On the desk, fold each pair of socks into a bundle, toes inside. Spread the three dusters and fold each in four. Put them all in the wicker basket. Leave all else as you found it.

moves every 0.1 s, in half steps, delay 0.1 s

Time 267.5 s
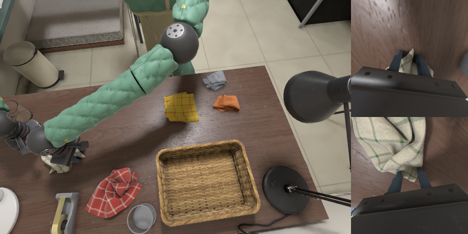C566 R361688304500600500436500423039e302590409 L402688290500600500484500401037e505603359

R500500502500502500494 L502496502500500500494
hold
hold
hold
R502500502500500500494 L504498502500500500495
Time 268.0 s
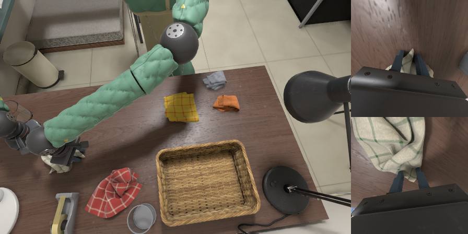C566 R361688304501600500436500424033e302590409 L402688290500600500484500401031e505603359

hold
L502496502
hold
R502500504500500502495 L502496502500500502495
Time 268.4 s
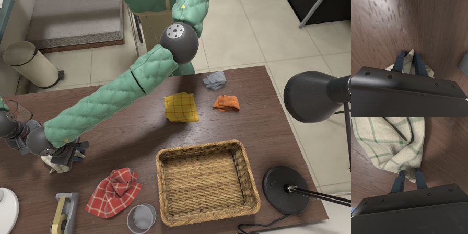C566 R361688304501600500436500423027e302590409 L402688290500600500484500401026e505603359

hold
L504496502500500500500
hold
hold
hold
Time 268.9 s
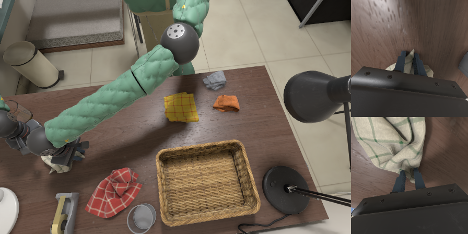C566 R361688304500600500436500423023e302590409 L402688290500600500484500401021e505603359

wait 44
R500500502500500500494 L502496502500500500494
hold
hold
hold
